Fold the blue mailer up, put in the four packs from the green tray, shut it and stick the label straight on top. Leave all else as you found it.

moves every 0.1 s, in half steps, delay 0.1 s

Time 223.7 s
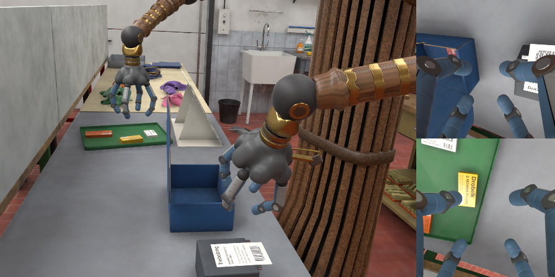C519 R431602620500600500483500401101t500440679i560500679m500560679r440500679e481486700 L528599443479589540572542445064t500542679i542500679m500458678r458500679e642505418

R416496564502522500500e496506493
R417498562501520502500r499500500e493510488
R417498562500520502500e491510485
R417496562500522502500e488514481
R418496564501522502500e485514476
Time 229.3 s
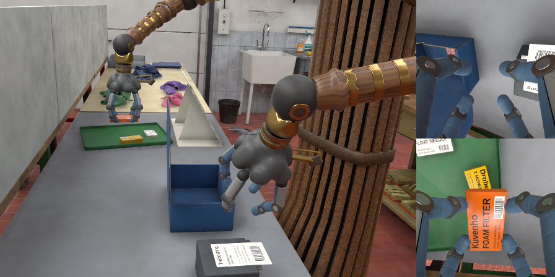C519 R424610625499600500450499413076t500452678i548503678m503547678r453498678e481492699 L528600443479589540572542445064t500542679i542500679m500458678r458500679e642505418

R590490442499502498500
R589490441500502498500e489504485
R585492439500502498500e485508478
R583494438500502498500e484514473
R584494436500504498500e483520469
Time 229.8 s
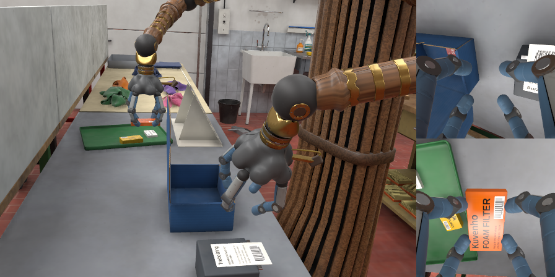C519 R450608607499600500448500415076t500452678i548503678m503547678r453498678e480493697 L528600443479589540572542445064t500542679i542500679m500458678r458500679e642505418

R580494433e480526462
R579496431498502500500e479528458
R577496430498502500500e477530449
R575496428e476532440
R574498426500502498500e475538432
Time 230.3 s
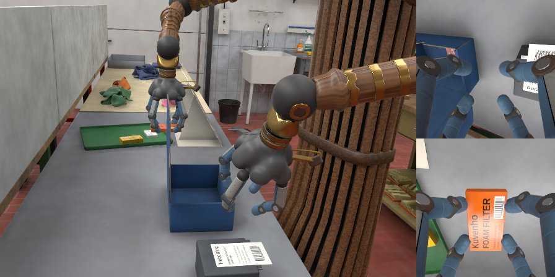C519 R472607587499600500446500416076t500452678i548503678m503547678r453498678e475500687 L528600443479589540572542445064t500542679i542500679m500458678r458500679e642505418

R572498425e477540426
R574498426500502500500e478538422
R574498426498502500500e483538420
R570498425498502500500e486538414
R568498424500502500500e489540409
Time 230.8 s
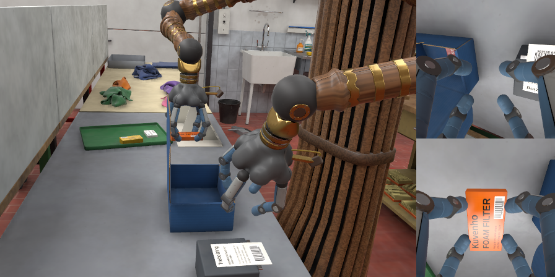C519 R492606566500600500444500417076t500452678i548503678m503547678r453498678e469510667 L528600443479589540572542445064t500542679i542500679m500458678r458500679e642505418

R558498422498502500500e492534405
R543498418498504500500
R529500415
R518502410498502500500
R503502406e501508403
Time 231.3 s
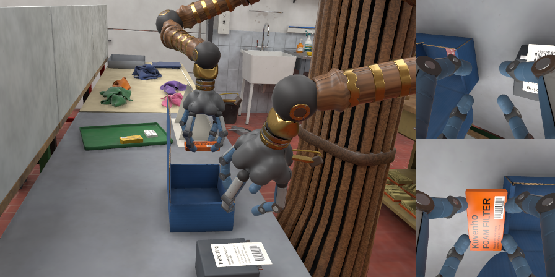C519 R504606545500600501442500419076t500452678i548503678m503547678r453498678e467519641 L528600443479589540572542445064t500542679i542500679m500458678r458500679e642505418

R493502403498502500500
R487506404498502501500
R486514414498502501500
R487532437498502501500
R489554460e519520457
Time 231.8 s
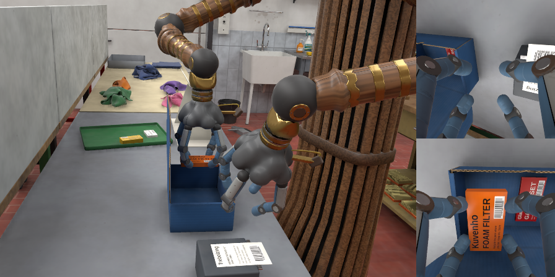C519 R501609516500600501440501420076t500452678i548503678m503547678r453498678e470522616 L528600443479589540572542445064t500542679i542500679m500458678r458500679e642505418

R493570480e519524474
R494576492e520530484
R496574499e521534491
R498566501e520530493
R501552504e516524494
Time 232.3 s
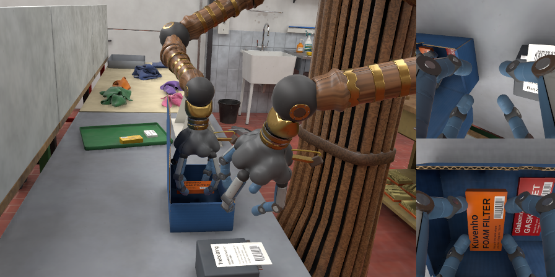C519 R500629511500600501440501420076t500452678i548503678m503547678r453498678e475529608 L528600443479589540572542445064t500542679i542500679m500458678r458500679e642505418

R499536504t501507498i492492498m492492498r507507498
R500518502t500502499i497497499m497497499r502503499
Rt500499500i501500500m500501500r499500500
Rt500499500m500501500r499500500
R501498504t500498500i502499500m499502500r498501500
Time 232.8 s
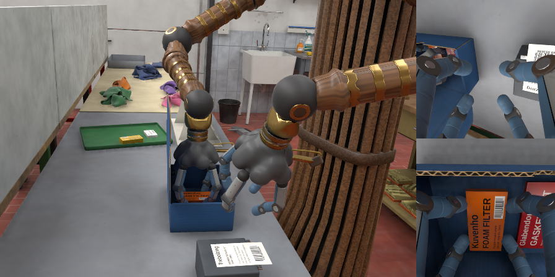C519 R500636511500600500440500420078t500451678i549504678m504548678r452497678e477533608 L528600443479589540572542445064t500542679i542500679m500458678r458500679e642505418

Rt500497500i502499500m499503500r497501500
Rt500494500i506498500m498506500r494502500
Rt500494500i507497500m498507500r493502500
Rt500497501i505497501m498505501r495502501
Rt500499500
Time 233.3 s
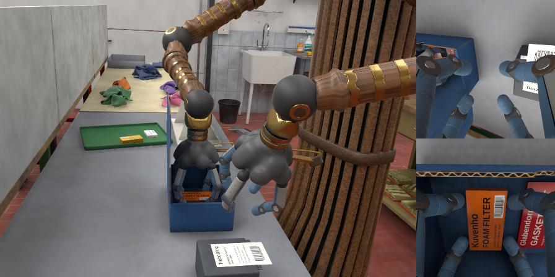C519 R500636512500600500440500420089t500445678i554502678m502554678r446499678e477533608 L528600443479589540572542445064t500542679i542500679m500458678r458500679e642505418

hold
R501500502m499500500
Ri500499500
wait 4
Ri501498500 L501496504
hold
L501498504
Rm500501500
Ri501500501
R501494502
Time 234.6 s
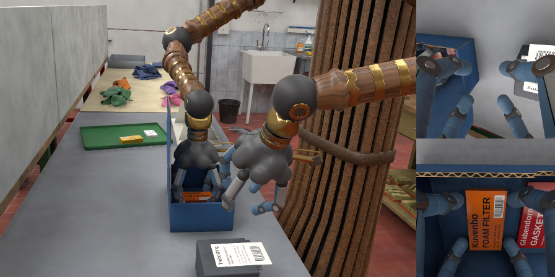C519 R500636511500600500440500420093t500444679i556499678m500556679r444500679e477533608 L528600443479589540572542445064t500542679i542500679m500458678r458500679e642505418

R501470502
R501440502
R505416503i499501499e477464501
R510404509e475456502
R512408519e477462511
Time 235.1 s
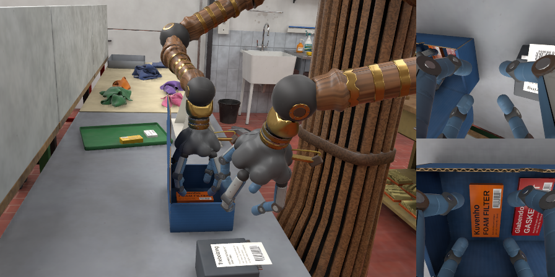C519 R500625512500600500440499420093t500444679i557500679m500557679r444500679e474528610 L528600443479589540572542445064t500542679i542500679m500458678r458500679e642505418

R514422536e480470524
R517450566502498499500t500503499i495500499m500495499r505500499e482482549
R517476591502496499500t500501500i499500500m500499500r501500500e487492571
R516490603500494500500t500502500i497500500m500496500r504500500e490494584
R511492606t500500501i501500501m500500501r499500501e493490589
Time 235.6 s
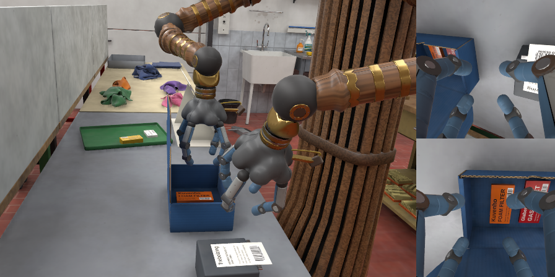C519 R504607525500600500441499419089t500445678i554500678m500554678r446500678e469521622 L528600443479589540572542445064t500542679i542500679m500458678r458500679e642505418

R499494603502496499500t500502500i497500500m500496500r504500500e495486589
R484494597502494499500t500499500i501500500m499500500r499500500e497480588
R467494591t500500501m500501500e499474588
R452494587502496499500t500500501i501500500m500501500r499500500e501466589
R438496584502494499500t500501500e504462585
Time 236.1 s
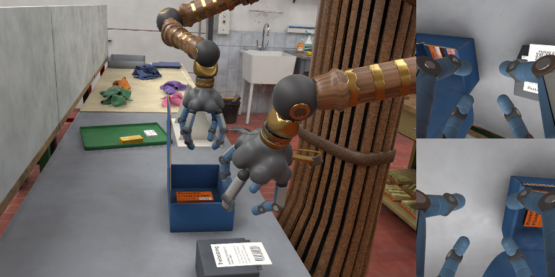C519 R501605551499600499445499417088t500445679i554500678m500553679r447500679e467516649 L528600443479589540572542445064t500542679i542500679m500458678r458500679e642505418

R429496579i499500500e506458584
R425494578502496500500e510460579
R426494576500496500500t500501500i498500500m500499500r501500500e512458575
R426494576500496500500t500503499i497500499m500496499r504500499
R425494578502496500500t500501500i499500500m500499500r501500500
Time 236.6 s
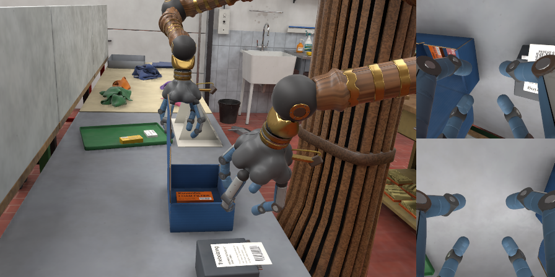C519 R484604571499600500449500414087t500446679i554500678m500553679r446500679e470505673 L528600443479589540572542445064t500542679i542500679m500458678r458500679e642505418

R429496579502496500500t500503499i496500499m500496499r504500499
R434496583500496500500t500500501i500500501m500500501r500500501e523462559
R440494586500494500500t500502500i497500500m500496500r503500500e524458560
R446494588t500500501i500500501m500501501r499500501e529464559
R453494591500496500500
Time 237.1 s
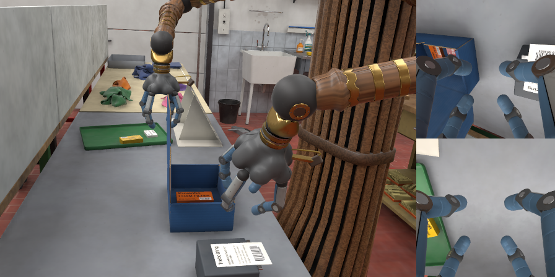C519 R463603595500600500453500412082t500449679i551500678m500550679r449500679e476494691 L528600443479589540572542445064t500542679i542500679m500458678r458500679e642505418

R458494595500494500500m500501500r499500500
R466496597
R471496600501496502500e540470553
R477496603501496502500e541468549
R478496606500496500500t500501500e546474548
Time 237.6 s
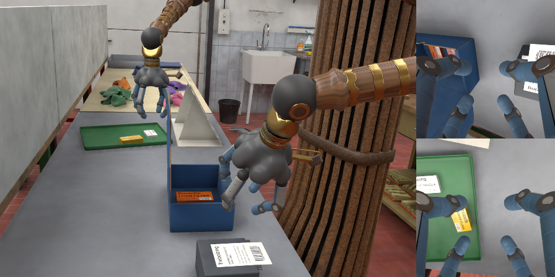C519 R452602621500600500457500410081t500449679i551500679m500550679r449500679e488486708 L528600444479589540572542445064t500542679i542500679m500458678r458500679e642505418

R479496604500496500500i499500500m500499500r501500500e546472546 L502498500
R481496604500496500500t500502500i498500500r502500500
R480496606500496500500t500504499i495500499m500495499r505500499
R482496599500496500500t500501500i499500500m500499500r501500500
R490496559
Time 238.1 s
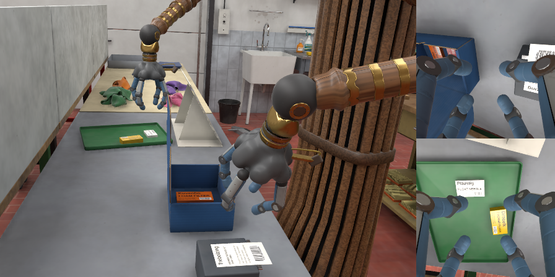C519 R445601650500600499461499408078t500451679i549500679m500549679r451500679e502479722 L528599444479589540572542445064t500542679i542500679m500458678r458500679e642505418

R500498518502498500500
hold
hold
hold
R502498500
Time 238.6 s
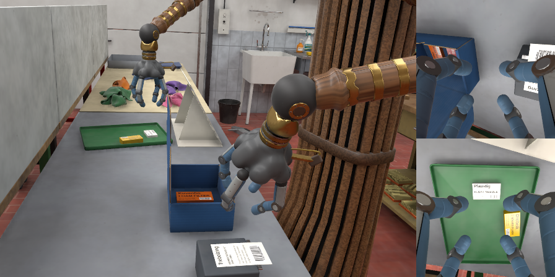C519 R444601657500600500463500407077t500452679i549500679m500548679r451500679e505478724 L527600443479589540572542445064t500542679i542500679m500458678r458500679e642505418

R501498502 L504498501
hold
hold
hold
R504542499t500498500i502500500m500502500r499500500e490524491
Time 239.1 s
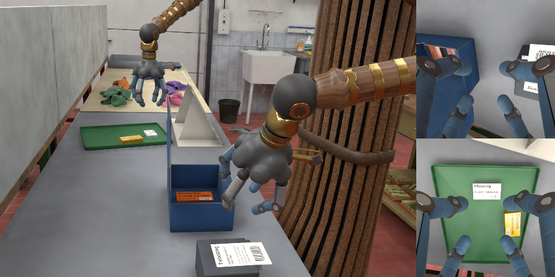C519 R444601658500600500462500407077t500452679i549500679m500548679r451500679e505478724 L528599444479589540572542445064t500542679i542500679m500458678r458500679e642505418

R508584500t500497500i503500500m500503500r498500500e485554484
R510600500r498500500e490570483
R510596500e490566481 L502498500
R508586500r499500500
R506574501
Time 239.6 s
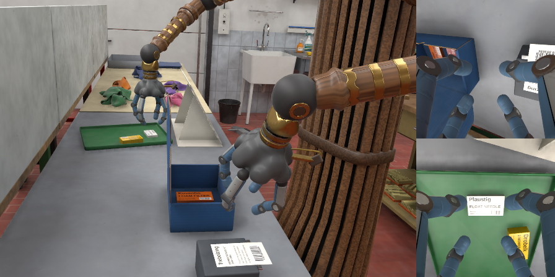C519 R445624658500600500463500407083t500449679i551500679m500551679r449500679e503491721 L528599443479589540572542445064t500542679i542500679m500458678r458500679e642505418

R504560501
R504544499
R500520500
R500504500
hold
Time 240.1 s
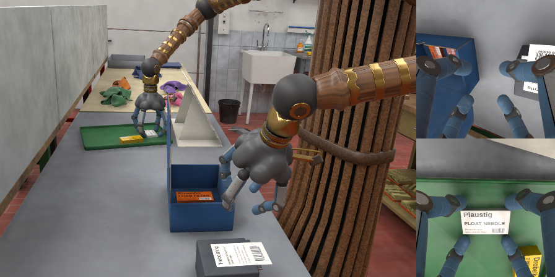C519 R446636658500600500463500407083t500449679i551500679m500551679r449500679e503502718 L528599443479589540572542445064t500542679i542500679m500458678r458500679e642505418

Rt500503500i498500500m500498500r502500500
Rt500509500i492500500m500492500r508500500
Rt500512500i489500500m500489500r511500500
Rt500512500i489500500m500489500r511500500
Rt500506500i488500500m500489500r503500500
Rt500503498i497500498m500497498r504499498
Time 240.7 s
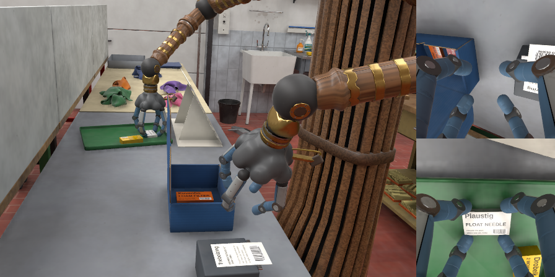C519 R446636658500600500462500407066t500458680i544500679m500543679r456500679e503502718 L528599443479589540572542445064t500542679i542500679m500458678r458500679e642505418

Rt500506496i493501496m501492496r510499496
Rt500510495i488502494m502487494r517498493
R502498500r516498494
R504484501i489503496
R502464500i490505497m503489496r512495496
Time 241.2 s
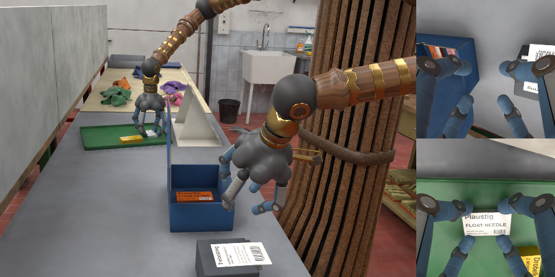C519 R446636658500600500463500407060t500460678i540498677m498540678r459503677e503502718 L528600443479589540572542445064t500542679i542500679m500458678r458500679e642505418

R502442500r512494496e496458509
R502426500
R502418500
R502420500i490506496m504489496r512493496
R502450500
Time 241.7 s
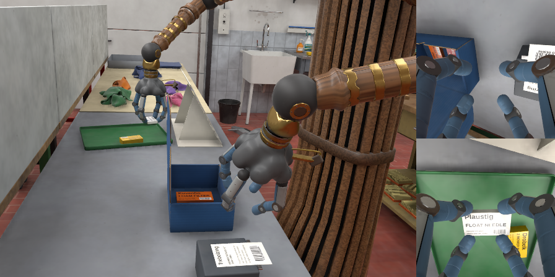C519 R446618658499600500462500407060t500460678i540498677m498540678r459503677e504490722 L528599443479589540572542445064t500542679i542500679m500458678r458500679e643505418

R502484500r512492496
hold
Ri491507497m505489496r513491496
hold
R502498500
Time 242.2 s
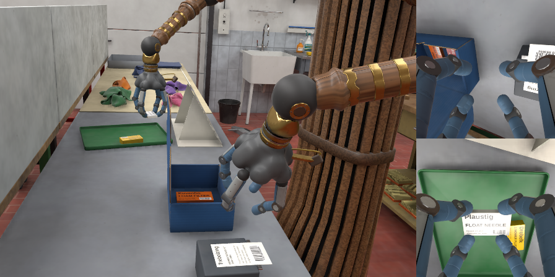C519 R446614658500600500463500407060t500460678i540499677m497540678r459502678e505486723 L528599443479589540572542445064t500542679i542500679m500458678r458500679e642505418

R504494476500494500500i491507497m507489496r513491495e481494487
R508490434500484500500
R510486401500478500500
R510486391500478500500
R512486394500478500500e440506444
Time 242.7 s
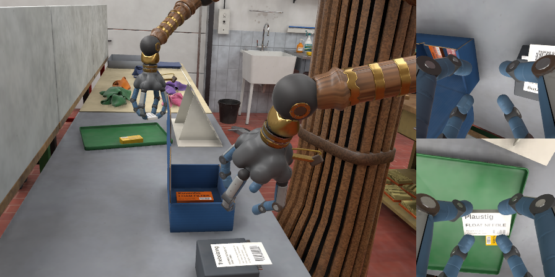C519 R447612642500600500474500403060t500460678i540499677m498540678r459502678e498486718 L528599443479589540572542445064t500542679i542500679m500458678r458500679e642505418

R515486397500478500500e439502440
R519486400500478500500i491508497m508489496e444506441
R524488403498478500500e450508442
R533490407498478500500
R541490409500478500500
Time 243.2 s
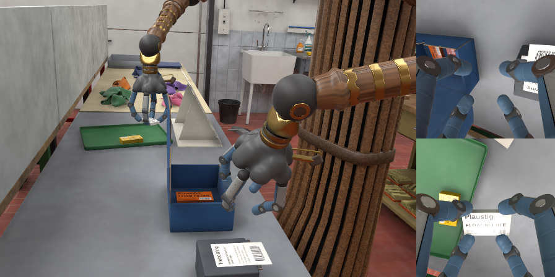C519 R452608614500600500495500400060t500460678i540499677m498540678r459502678e483488702 L528600443479589540572542445064t500542679i542500679m500458678r458500679e643505418

R546492413500478500500
R554494416498478500500e462512437
R563494419498478500500
R571494423500478500500t499508497i491509496m509489496r513490495
R573496427500478502500
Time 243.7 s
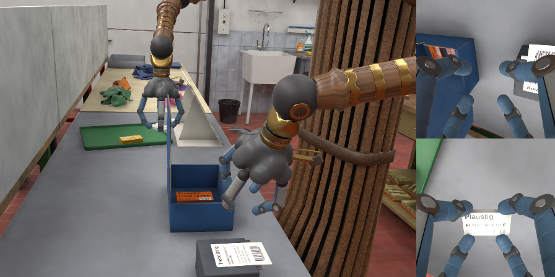C519 R464607592500600500514500401060t500460678i540499677m498540678r459502678e472491686 L528600443479589540572542445064t500542679i542500679m500458678r458500679e643505418

R575498428498478500500
R577498428498478500500e474522422
R578498426500478500500e472518413
R576498426500478500500e475520407
R572498427498478500500
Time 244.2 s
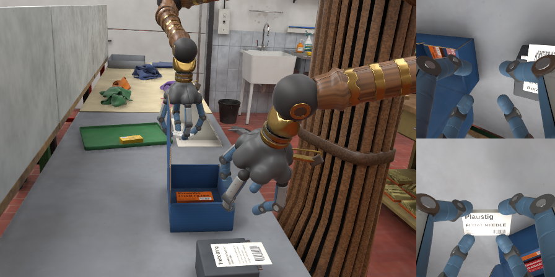C519 R487606569500600500537500407060t500460678i540499677m498540678r459502678e465497666 L528600443479589540572542445064t500542679i542500679m500458678r458500679e643505418

R566498426498478500500
R558500422499478498500
R545500416500478500500e491512395
R534500414500478500500e496506392
R522500409498478500500
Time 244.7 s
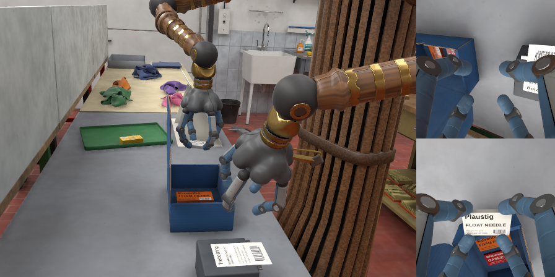C519 R503606546500600500556500417060t500460678i540499677m498540678r459502678e461502639 L528600443479589540572542445064t500542679i542500679m500458678r458500679e643505418

R513500406498478500500
R503500404498478500500
R496500400498478500500e514498402
R492504399498478501500e517496405
R490510405498480501500e523506413
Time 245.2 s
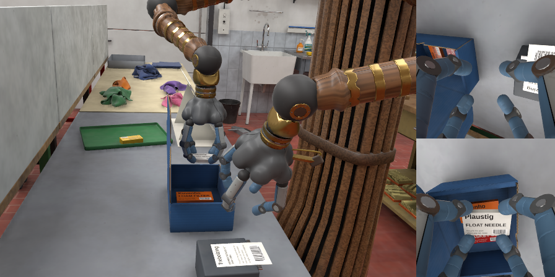C519 R504607519500600500572500431060t500460678i540499677m498540678r459502678e463503611 L528600443479589540572542445064t500542679i542500679m500458678r458500679e643505418

R492522416498484500500e527514424
R494538431498490500500e529522433
R497552444496494501500
R499564454
R499570463
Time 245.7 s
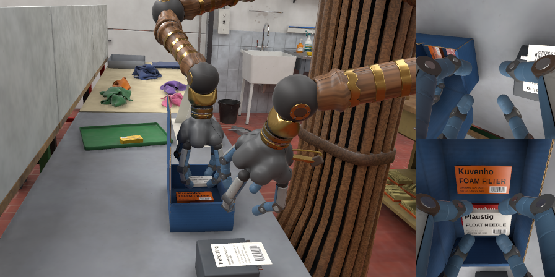C519 R503617497501600500580499440060t500460678i540499677m498540678r459502678e470507591 L528600443479589540572542445064t500542679i542500679m500458678r458500679e643505418

R501568469
R503556480e531530466
R502544492
R500526500500500502500t499504499i495504499m504494498r507496498
R499510504500500502500t500499500i499500500m500499500r501500500
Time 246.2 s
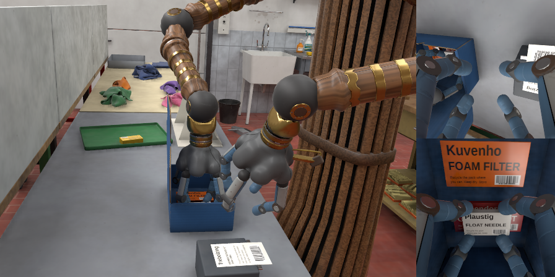C519 R503633491501600500580499440060t500460678i540499677m498540678r459502678e479517582 L528600443479589540572542445064t500542679i542500679m500458678r458500679e643505418

R499500504i501500500m500501500r499500500
Rt500498500i502501500m500502500r498499500
Rt500498500i502502500m501502500r498499500
Ri502501500m501502500r498499500
Rt500498500i502501500m501502500r498498500
hold
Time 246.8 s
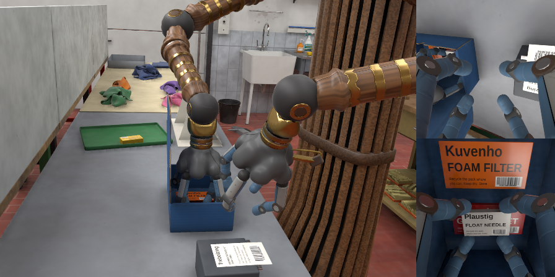C519 R503634491500600500580500440066t500457678i543498678m498543678r457503678e479518582 L528600443479589540572542445064t500542679i542500679m500458678r458500679e643505418

hold
Rr499499500
Ri498500500
hold
Rt500501500
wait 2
R499498504i500500499m500499500 L499498504
hold
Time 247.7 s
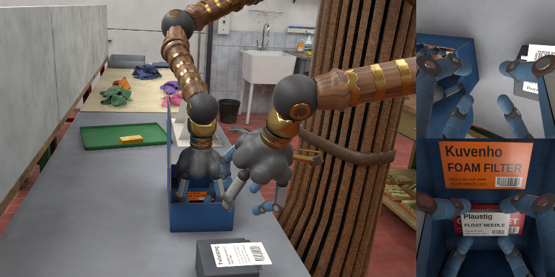C519 R503634491500600500580500440068t500456678i543499678m498544678r455501678e479518582 L528600443479589540572542445064t500542679i542500679m500458678r458500679e643505418

hold
hold
R503470505m500499499
R502440509r501500500
R503420519e471458518
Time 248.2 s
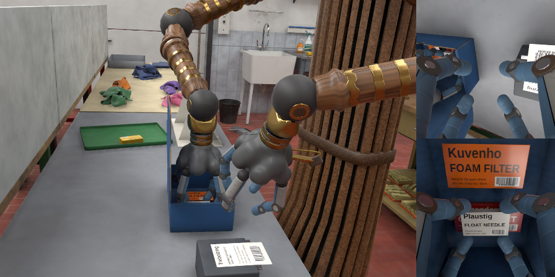C519 R503632491500600500580500440068t500456678i543499677m498544678r455501678e478517583 L528600443479589540572542445064t500542679i542500679m500458678r458500679e642505418

R506414532m500501500e467452527
R506420549500504500500e466456539
R509432562500508498500t500499500r499500500e468466548
R511456579502512499500e471480561
R512476594502516499500t500497500i502501501m501502501e475492570
